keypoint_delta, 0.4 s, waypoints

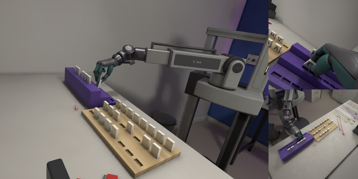R -132 275 852, -23 92 -31, -74 -38 -56, 5, tips 15 39 122, 24 60 122, 6 58 123, -8 29 64, -17 31 56. Base. Camera 1200, 6 33 94, 99 -17 0

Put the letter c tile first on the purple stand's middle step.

R503506503494497497502501503t501515494i499494498m499490496r500500499l500500501 B500500500
